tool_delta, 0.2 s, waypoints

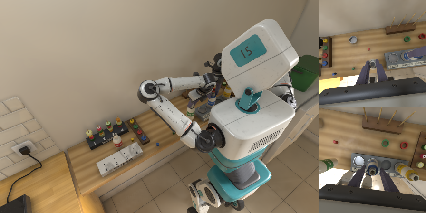R 313 817 902, 0 100 0, 85 0 53, 56. L 156 782 781, -20 93 32, 84 0 54, 22. Base. Camera 921, -3 71 70, 100 4 0

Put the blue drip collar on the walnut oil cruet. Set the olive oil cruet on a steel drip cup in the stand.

R507503481500500500500 L500501499500500500478 B500500500
